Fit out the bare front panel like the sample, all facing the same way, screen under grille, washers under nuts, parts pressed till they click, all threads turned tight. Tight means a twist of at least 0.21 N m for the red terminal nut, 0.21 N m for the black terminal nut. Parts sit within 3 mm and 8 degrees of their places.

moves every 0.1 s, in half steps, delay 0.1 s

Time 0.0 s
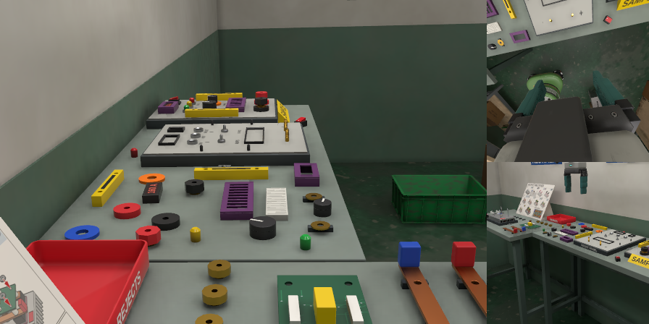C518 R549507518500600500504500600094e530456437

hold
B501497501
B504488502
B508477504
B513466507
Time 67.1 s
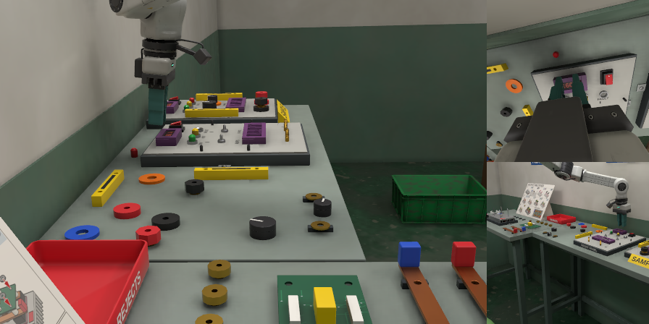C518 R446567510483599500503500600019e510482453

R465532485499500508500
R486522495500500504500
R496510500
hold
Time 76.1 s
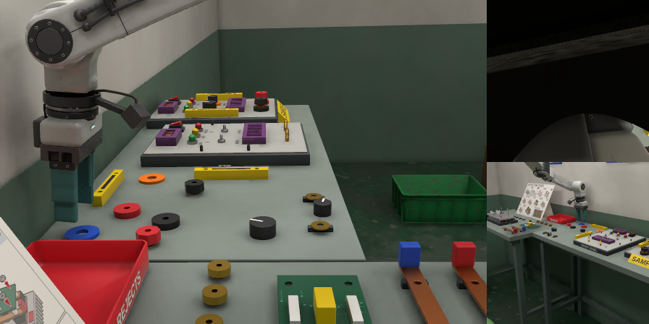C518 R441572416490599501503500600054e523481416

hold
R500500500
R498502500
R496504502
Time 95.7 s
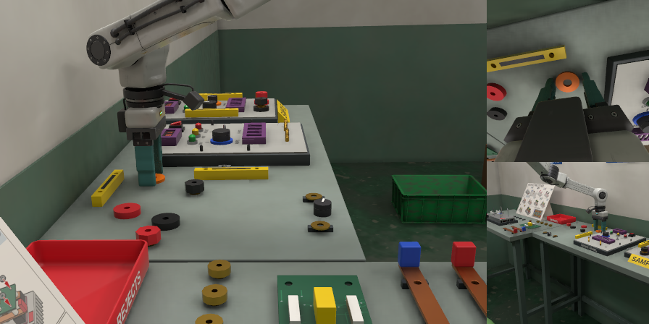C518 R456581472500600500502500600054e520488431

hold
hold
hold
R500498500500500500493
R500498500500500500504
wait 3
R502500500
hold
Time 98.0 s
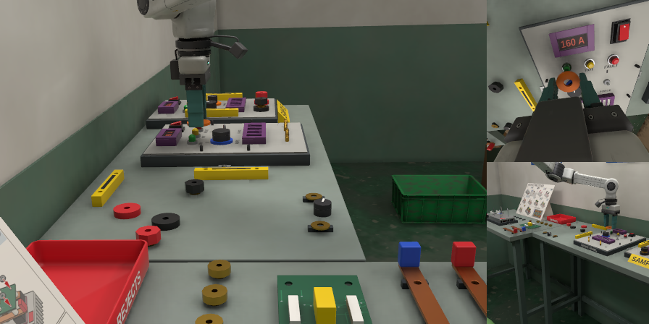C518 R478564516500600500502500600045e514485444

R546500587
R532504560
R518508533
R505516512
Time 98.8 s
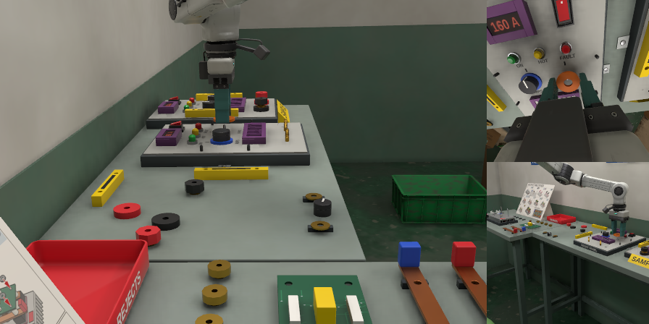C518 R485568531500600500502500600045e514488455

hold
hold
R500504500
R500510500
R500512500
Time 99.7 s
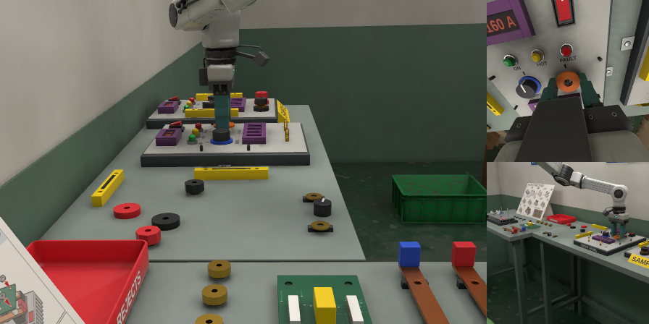C518 R486573530500600500502500600045e515491457

R500510500
R500504500
hold
hold
R500500500
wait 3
R500500500500500500510
R500500500500500500507
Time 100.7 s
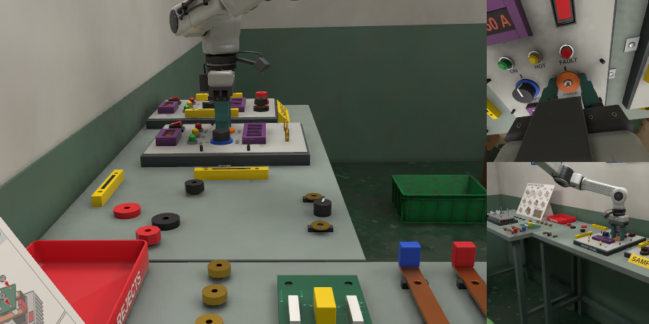C518 R485574530500600500503500600045e515491457

hold
hold
R502496500
R502486498
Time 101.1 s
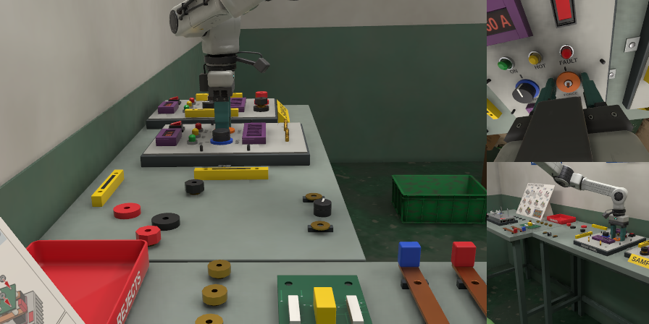C518 R485574530500600500503500600052e515491457

R505472486500502500500
R515454465500506500500
R524450438498512500482
R537466406498518500500e513486397
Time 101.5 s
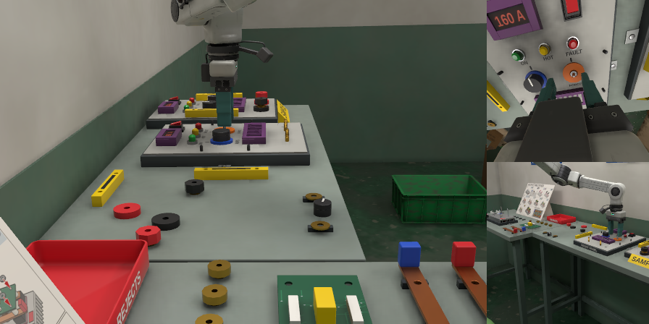C518 R489565521499600500509500600052e515489447

R546484385500522498500e527490380
R551494375500524498500e539490374
R553498375500524498500e549486379
R553500375498524498500e554478386
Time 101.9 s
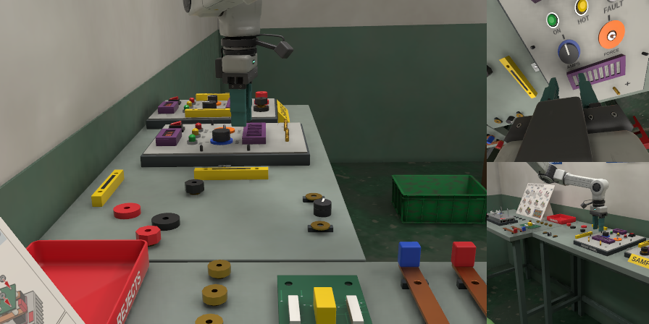C518 R499564498499600500524500597034e523486421

R551500375498524498500e560472390
R551500375500524500500e566466392
R551500373500524500500e571458397
R551500375498524498500e575452405
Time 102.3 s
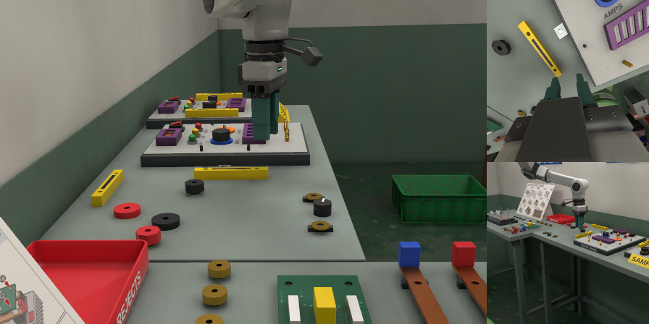C518 R510564472499600500540500592034e537479398

R551500375498524498500e578446413
R551502375500522498500e584442420
R549508379500522500500e585444432
R546520389500522500500
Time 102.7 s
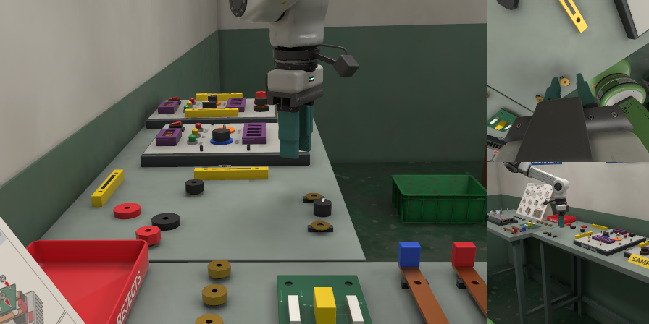C518 R520564445500600500555500583034e555467381

R539532408498518500500
R522536441498510500500
R510530471500506498500
R503516488
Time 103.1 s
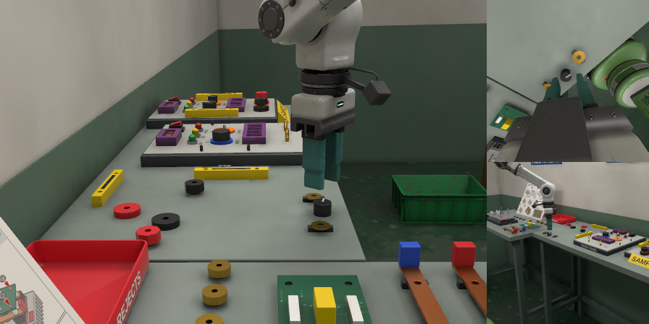C518 R526571432500600500563500578034e565465376

R502506498500500500500
hold
hold
hold
R498512500
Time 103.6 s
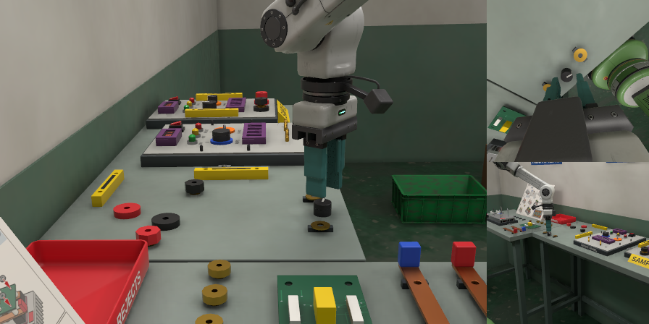C518 R526572431500600500563500578034e565465376

R498526500
R498532500
R500526498
R500516500
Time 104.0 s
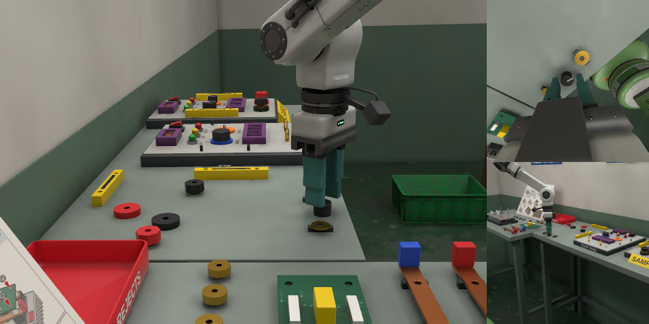C518 R526578431500600500563500578034e564469378

R500508500
R500504500
hold
hold
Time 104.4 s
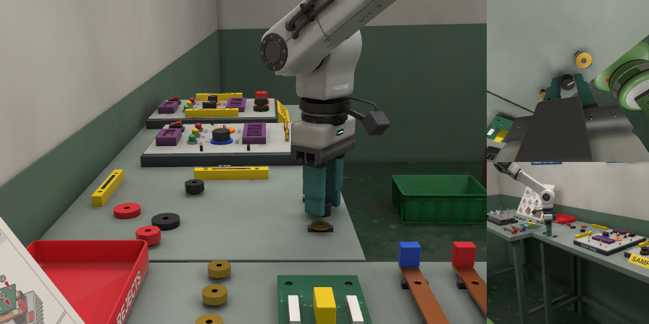C518 R526579431500600500563500578034e564470378

R500498500500500500466
hold
hold
hold
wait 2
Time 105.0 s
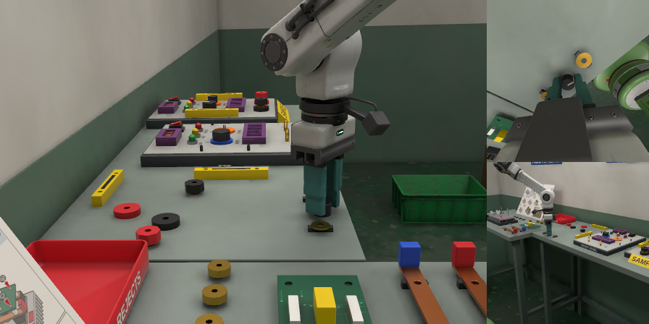C518 R526579431500600500563500578024e564470378

hold
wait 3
R497490510500494500500
R490474525500486500500
R476448560500470500500
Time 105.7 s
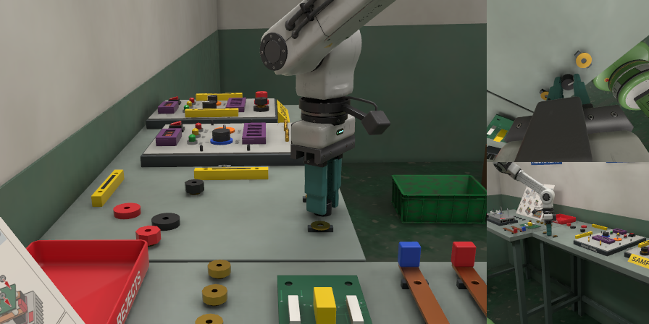C518 R525577433500600500559500581024e564470378

R461430594500452500500e454522527
R454434619498438500500e435542546
R449450629498432500500e427562565
R449472633500430500500e428574583
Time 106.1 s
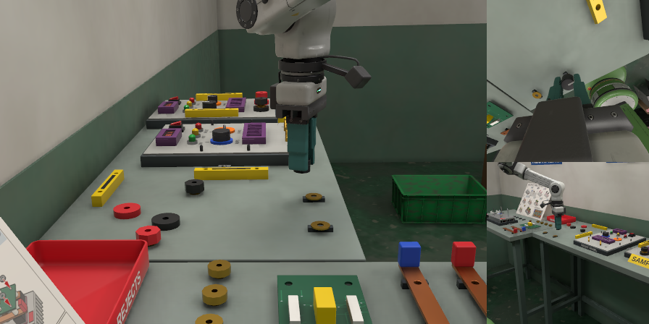C518 R515564457500600499521501598024e552478387

R447490633500430500500e431578597
R448500635500430502500e436574608
R448502635500430502500e440564616
R447500633500430502500e445552620
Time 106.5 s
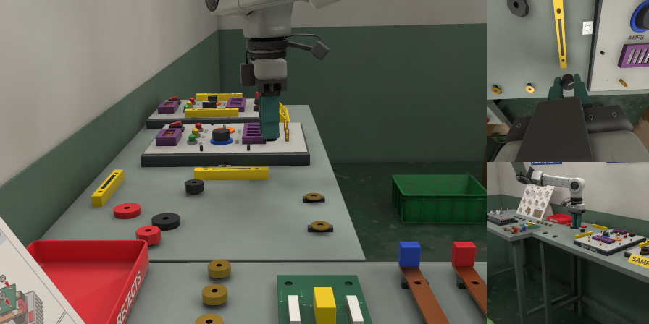C518 R504562485501600499470501595024e537494410

R447500633500430502500e449542625
R447500633502430502500e453530629
R447500633502430502500e457516629
R449500623500434504500e461502624
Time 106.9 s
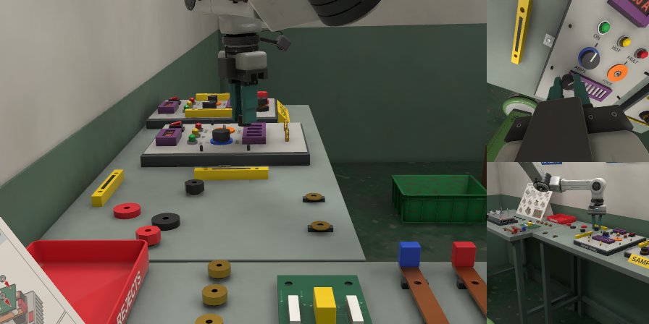C518 R494563510501600500431501573024e526500438

R454502609500442504500e468494610
R467504576502460502500e481492575
R481508541502478502500
R489514515
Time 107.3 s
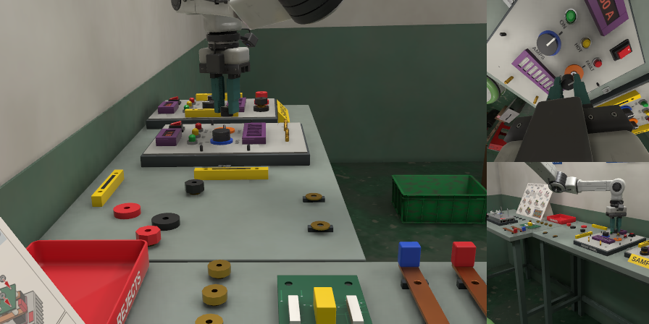C518 R487564529501600499410501544024e522499455

R496518504
R496512500
R498506500
hold
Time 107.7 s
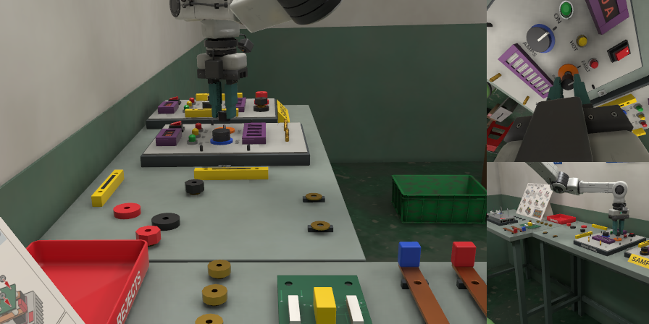C518 R486567530500600500409500542024e522500457

hold
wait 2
R500498498
hold
hold
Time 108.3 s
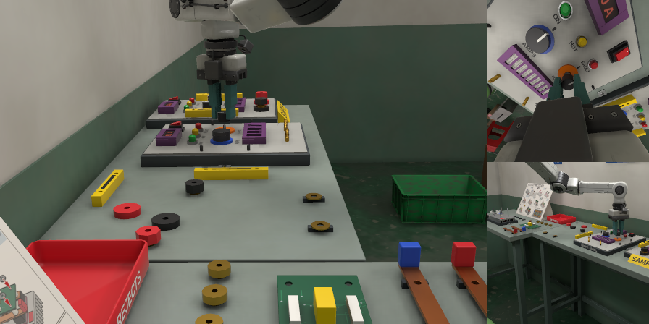C518 R486567530500600500409500542024e522500456

hold
R500506498
R500510498
R500512498
R500512500
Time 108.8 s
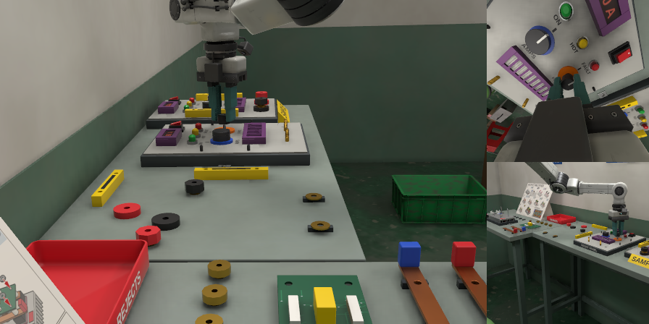C518 R486569530500600500409500542024e523501456

R502512500
R502516500
R502520500
R502524500
R502528500
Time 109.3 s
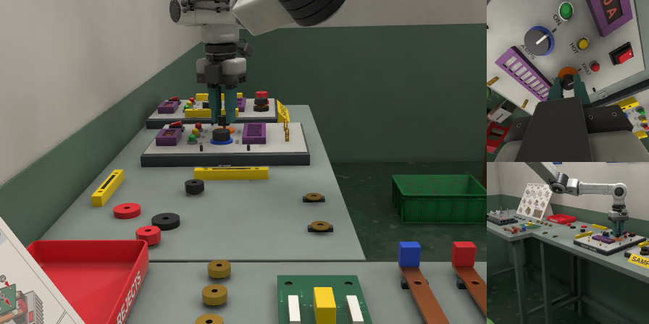C518 R486569530500600500409500542024e523501456

R502530500
R504534500
R504536500
R506536502
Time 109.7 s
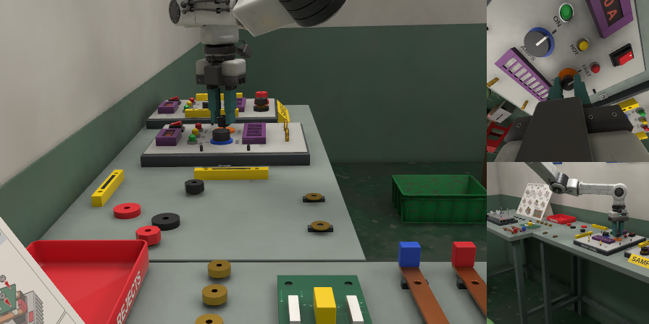C518 R485571529500600500409500542025e524502457

R506526500
R506530502
R506534502
hold
